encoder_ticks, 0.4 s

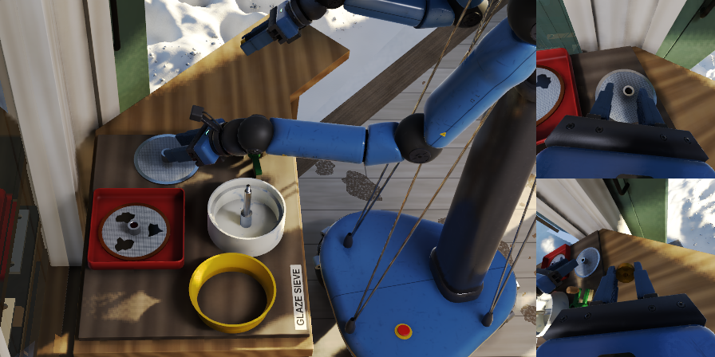R joints 6 -24 131 1 -55 -162, 455 -251 163, 78 -7 -62, -28 -93 -26, 31. L joints -19 17 72 24 -39 149, 653 -43 81, 64 -49 -59, -61 -79 0, 42. Torso joints 769. Camera 831 1218 1507, -19 -61 -77, -97 23 6
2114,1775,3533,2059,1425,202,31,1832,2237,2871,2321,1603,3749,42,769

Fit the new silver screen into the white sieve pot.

2115,1775,3534,2060,1426,201,0,1823,2236,2867,2332,1605,3741,42,769
